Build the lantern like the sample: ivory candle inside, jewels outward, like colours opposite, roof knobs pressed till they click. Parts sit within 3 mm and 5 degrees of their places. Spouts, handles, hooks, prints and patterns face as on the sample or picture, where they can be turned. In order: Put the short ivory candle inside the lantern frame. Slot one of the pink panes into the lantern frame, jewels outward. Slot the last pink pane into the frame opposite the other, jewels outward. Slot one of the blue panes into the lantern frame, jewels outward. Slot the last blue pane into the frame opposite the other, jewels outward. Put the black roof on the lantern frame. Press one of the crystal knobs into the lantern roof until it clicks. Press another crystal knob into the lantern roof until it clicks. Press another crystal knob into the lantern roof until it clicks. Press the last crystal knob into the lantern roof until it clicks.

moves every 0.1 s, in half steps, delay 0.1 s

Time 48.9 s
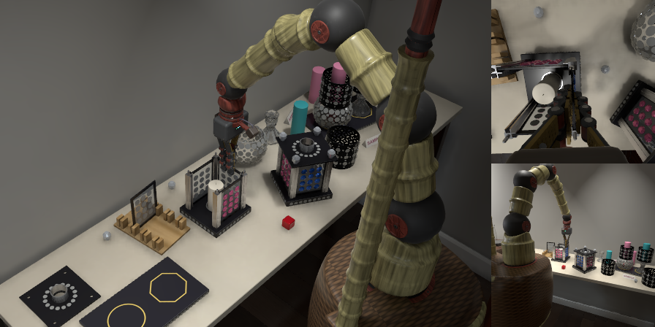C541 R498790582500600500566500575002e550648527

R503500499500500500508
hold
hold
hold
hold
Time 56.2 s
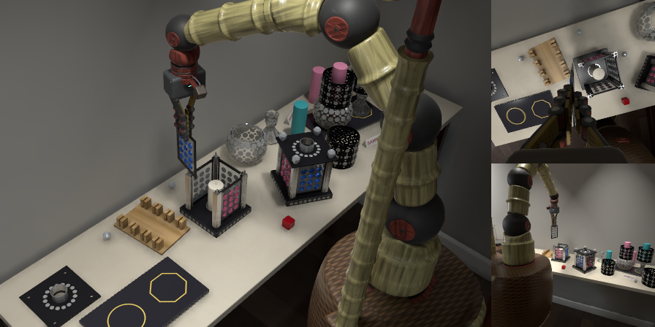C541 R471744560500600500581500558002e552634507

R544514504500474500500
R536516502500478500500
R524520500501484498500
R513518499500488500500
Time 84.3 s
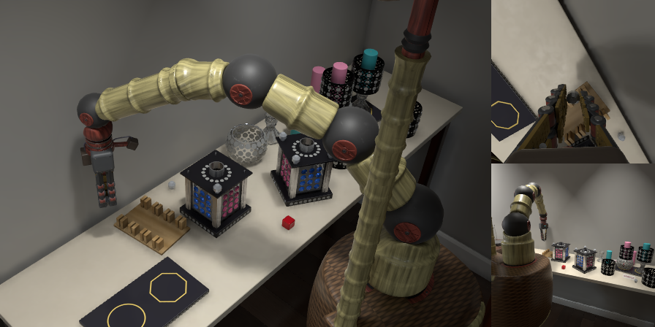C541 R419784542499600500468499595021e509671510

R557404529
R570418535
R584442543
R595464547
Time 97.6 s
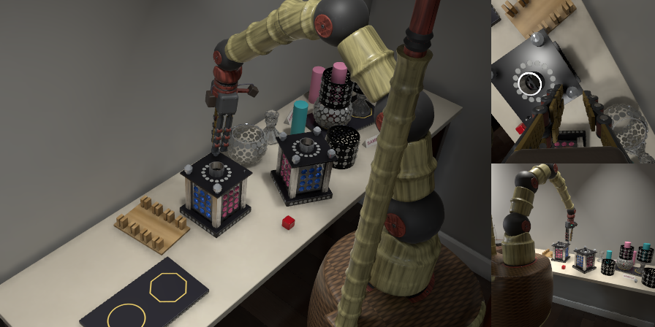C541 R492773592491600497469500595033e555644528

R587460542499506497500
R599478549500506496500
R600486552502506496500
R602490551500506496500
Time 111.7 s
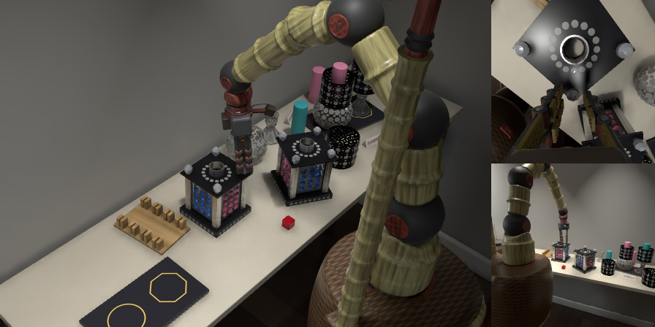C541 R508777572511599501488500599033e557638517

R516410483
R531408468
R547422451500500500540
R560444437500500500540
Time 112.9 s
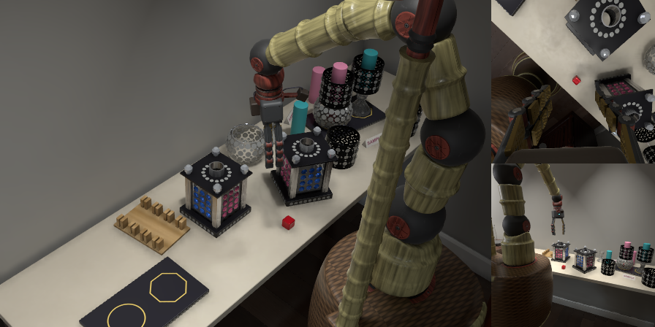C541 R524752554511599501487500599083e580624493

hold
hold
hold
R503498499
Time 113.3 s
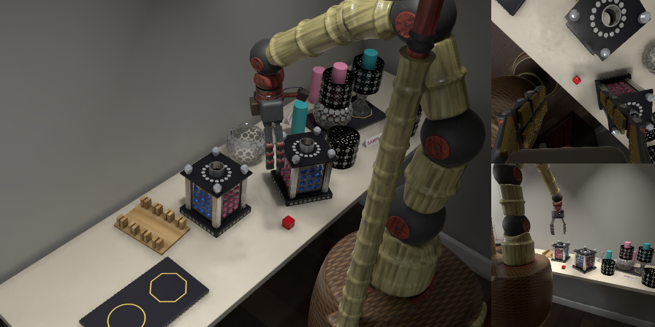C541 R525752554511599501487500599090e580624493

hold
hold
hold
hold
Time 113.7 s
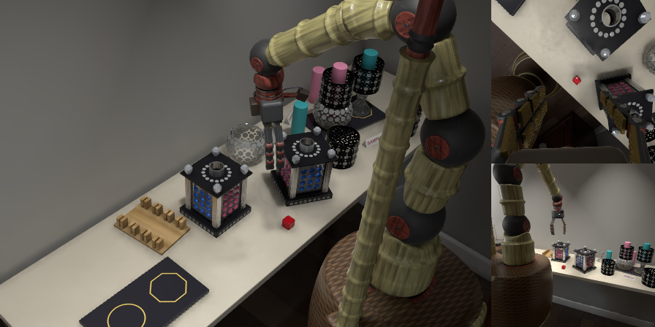C541 R525752554511599501487500599090e580624493

hold
hold
hold
hold
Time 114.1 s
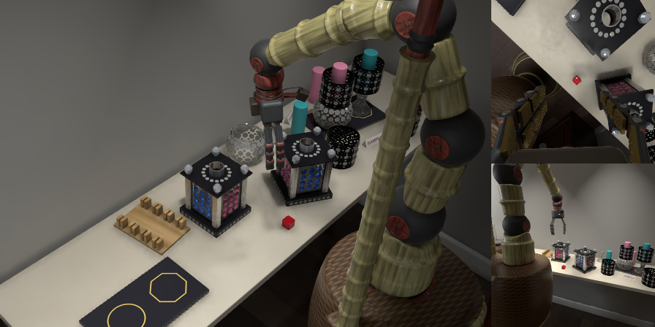C541 R525752554511599501487500599090e580624493

done
